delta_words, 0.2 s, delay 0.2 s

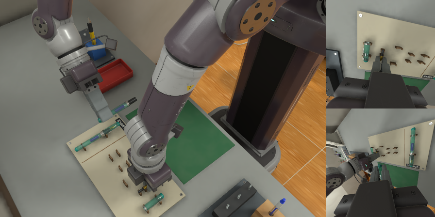R -133 568 390, 42 73 -54, -44 68 58, 11. L -30 691 278, 0 100 0, -61 0 79, 8. Base. Camera 721, 0 81 58, 100 0 0

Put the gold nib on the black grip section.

R right 0 close 10 L up 4 close 7 B500500500
